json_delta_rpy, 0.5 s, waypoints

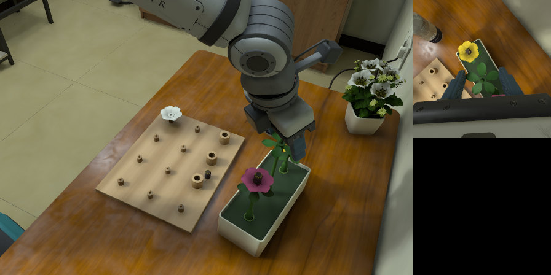R 680 450 200, 17 34 -93, 89 -45 -1, 59. Camera 803 25 631, -38 58 -72, 81 58 4

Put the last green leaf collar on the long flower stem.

{"arm": {"position": {"x": 0.0, "y": 0.0, "z": -10.0}, "rotation": {"roll": 0.2, "pitch": -0.2, "yaw": -0.3}, "grip": 0.67}}
